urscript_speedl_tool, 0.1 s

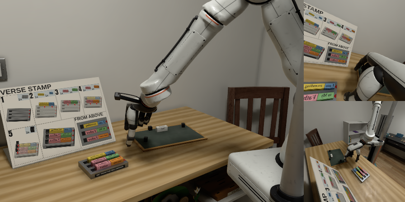R -84 453 1042, -24 97 11, -15 -15 98, 60, tips 22 11 177, 22 123 178, 9 62 105, -14 57 94, -30 56 84. Camera 548, 1 29 96, 100 -2 0

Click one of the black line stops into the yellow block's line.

speedl(in_tool([-0.218, 0.159, -0.021, -0.03, -0.07, 0.63]), a=5)
rq_move(168)
set_thumb([0.000, 0.027, 0.001])
set_index([0.000, -0.037, 0.000])
set_middle([0.000, 0.000, 0.000])
set_ring([0.000, 0.000, 0.000])
set_little([0.000, 0.000, 0.000])
